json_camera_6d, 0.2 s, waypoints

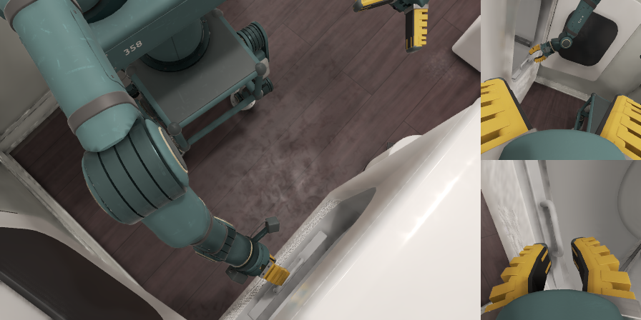R 74 239 879, 63 46 63, 52 36 -78, 27. L 263 -238 735, -59 81 2, -81 -58 -7, 87. Camera 1435, 0 -21 -98
{"right": {"position": [0.074, 0.239, 0.879], "rotation": [0.585, -0.811, 0.011, 0.515, 0.361, -0.777], "gripper": 0.027}, "left": {"position": [0.263, -0.238, 0.735], "rotation": [0.046, 0.060, -0.997, -0.809, -0.583, -0.073], "gripper": 0.087}}

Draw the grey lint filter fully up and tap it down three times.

{"right": {"position": [0.077, 0.242, 0.882], "rotation": [0.573, -0.819, 0.041, 0.536, 0.336, -0.774], "gripper": 0.025}, "left": {"position": [0.263, -0.238, 0.734], "rotation": [0.046, 0.060, -0.997, -0.809, -0.584, -0.072], "gripper": 0.087}}
